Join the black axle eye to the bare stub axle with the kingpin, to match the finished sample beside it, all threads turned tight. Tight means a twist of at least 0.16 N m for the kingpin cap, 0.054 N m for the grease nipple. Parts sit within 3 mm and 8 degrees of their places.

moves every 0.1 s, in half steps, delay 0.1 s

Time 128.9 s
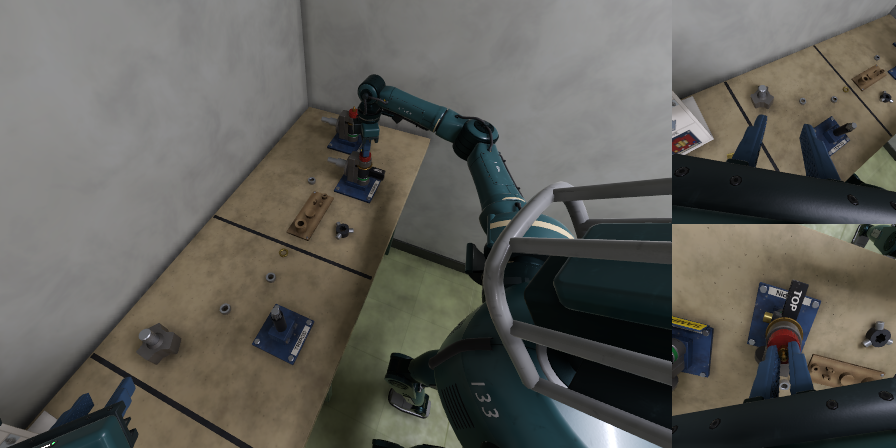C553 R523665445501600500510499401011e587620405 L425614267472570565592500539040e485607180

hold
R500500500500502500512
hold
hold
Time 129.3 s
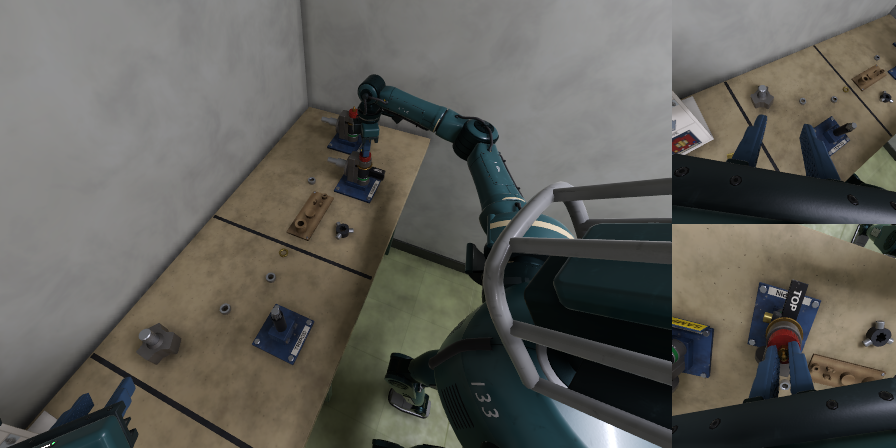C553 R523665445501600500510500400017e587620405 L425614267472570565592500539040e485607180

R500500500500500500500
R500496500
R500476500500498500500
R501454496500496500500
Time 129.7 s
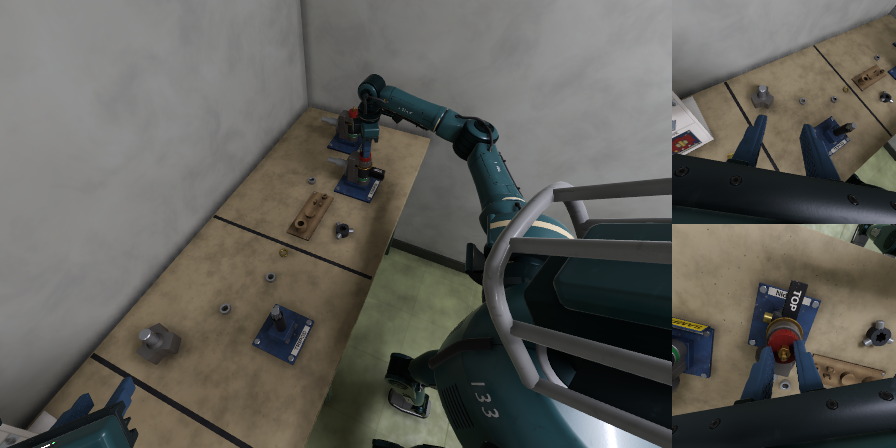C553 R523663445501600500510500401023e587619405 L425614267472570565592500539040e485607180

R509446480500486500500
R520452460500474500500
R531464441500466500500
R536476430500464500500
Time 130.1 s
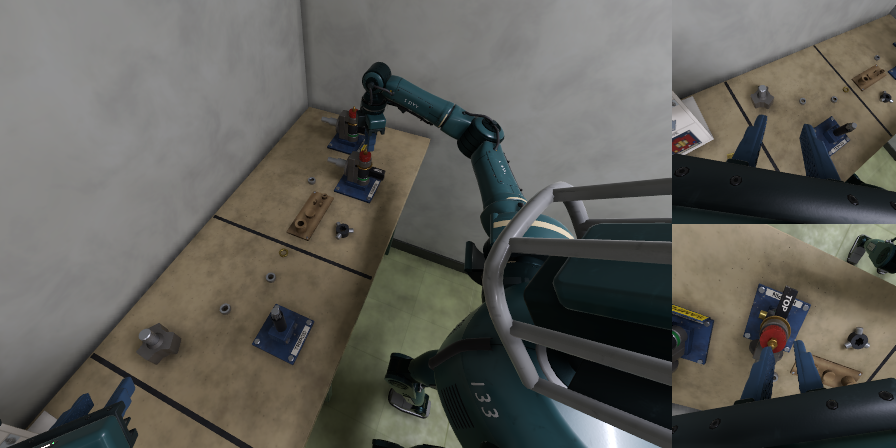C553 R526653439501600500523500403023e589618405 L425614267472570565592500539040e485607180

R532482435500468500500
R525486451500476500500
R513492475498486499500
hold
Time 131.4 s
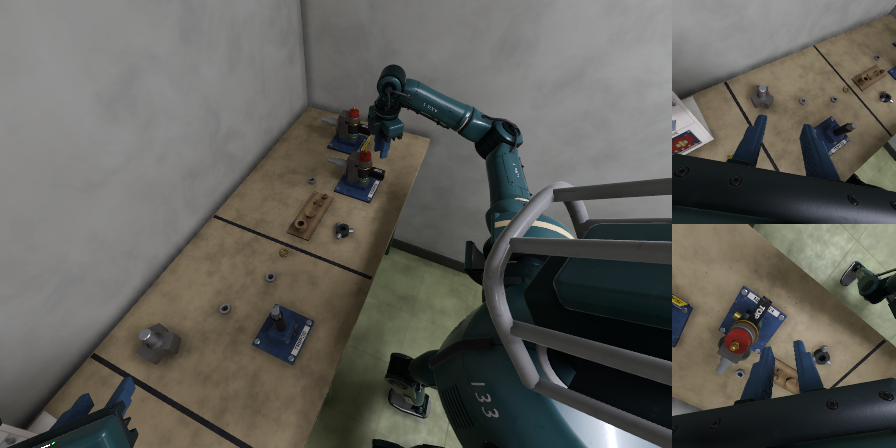C553 R533650427501600500543500410023e601619404 L425614267472570565592500539040e485607180

done
